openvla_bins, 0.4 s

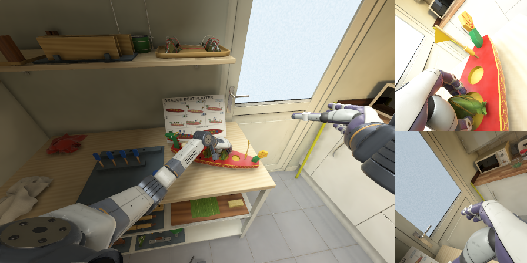R 299 -49 363, -29 -29 91, 95 -20 24, 96, tips 15 -12 123, 21 106 124, 4 106 125, -13 107 122, -28 104 102. L 150 128 831, 13 62 77, -93 35 -13, 38, tips 14 -21 124, 24 -75 125, 6 -72 125, -10 -43 56, -22 -42 51. Base. Head 24 38. Camera 673, 0 -79 -62

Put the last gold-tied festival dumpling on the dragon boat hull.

128 128 128 128 128 128 255 128 128 128 128 128 128 128 128 128 128 128 128 128 128 128 129 124 126 128 128 128 134 128 139 129 129 119 128 128 120 128 128 129 129 128 128 130 128 128 128 128 128
